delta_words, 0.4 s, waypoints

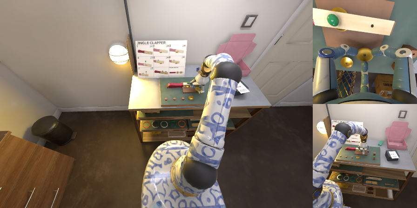R 317 659 623, 0 100 5, 94 2 -35, 35, tips 0 -26 133, 21 13 133, -23 13 133. Base. Camera 724, 0 81 59, 100 0 0

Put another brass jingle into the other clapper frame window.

R right 5 down 1 away 6 tipnear 3 cw 8 close 15t500503499i497499498m503498498 B500500500
